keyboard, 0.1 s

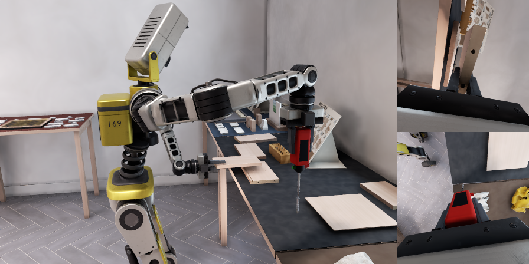R 284 313 973, 0 100 -1, 97 1 24, 42. L 97 577 1581, 99 1 14, 1 -100 1, 16. Base. Camera 1432, -1 25 97, 100 3 0

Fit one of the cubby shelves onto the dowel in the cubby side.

R> w1 x10 L> x15 B 24 0 0.9
